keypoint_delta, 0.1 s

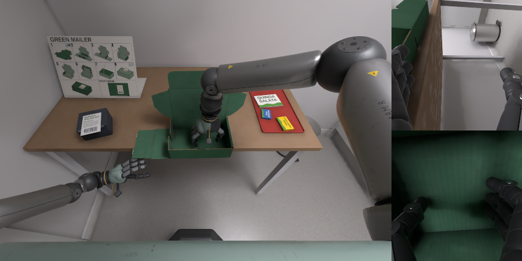R 48 588 409, -1 100 2, -100 -1 -4, 80, tips 0 -49 145, 23 47 146, 0 48 147, -23 48 147. L -232 696 317, 95 10 29, -10 100 0, 125, tips 0 72 145, 23 -70 146, 0 -70 147, -23 -71 147. Base. Head 0 52. Camera 1408, 0 79 61, 100 0 0

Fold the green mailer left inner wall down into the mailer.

R499514498509498502500501502t500495500i500517500m500500500r500500500 L501468501497500500502510500t500497500i500501500m500501500r500501500 B500500500
